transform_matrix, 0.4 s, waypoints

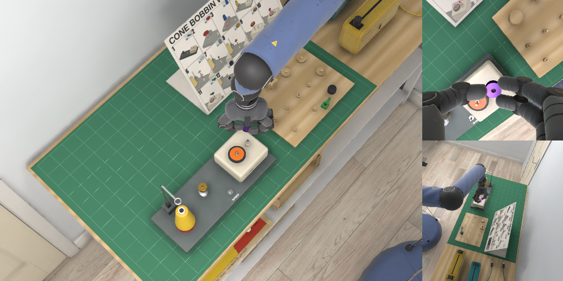R 789 -161 983, 2 -6 -100, -94 -34 0, 13, tips 0 -20 158, 15 17 160, -15 16 160. Base. Camera 603 506 2366, 18 -39 -90, -95 -30 -6
matrix: 0.342 -0.939 0.021 0.789 -0.937 -0.343 -0.062 -0.161 0.065 0.002 -0.998 0.983; gripper: 0.013; thumb: 0.000 -0.020 0.158; index: 0.015 0.017 0.160; middle: -0.015 0.016 0.160
base: 0.000 0.000 0.000

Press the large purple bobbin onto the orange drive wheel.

matrix: 0.162 -0.987 0.020 0.799 -0.984 -0.163 -0.075 -0.101 0.077 -0.007 -0.997 0.963; gripper: 0.000; thumb: 0.000 -0.012 0.154; index: 0.015 0.008 0.156; middle: -0.015 0.008 0.156
